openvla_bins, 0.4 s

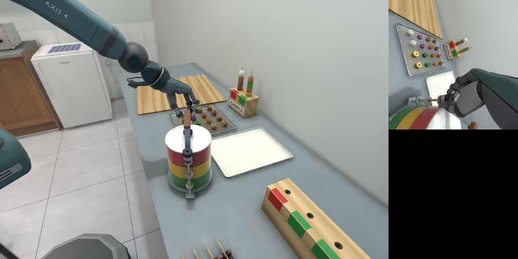R -23 -44 653, 29 90 32, 72 -42 55, 17, tips 15 32 124, 24 62 125, 6 65 125. Base. Camera 1382, -2 -81 -58

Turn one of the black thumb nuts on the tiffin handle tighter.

128 128 128 166 157 180 2 129 136 123 127 125 126 128 124 126 128 128 128
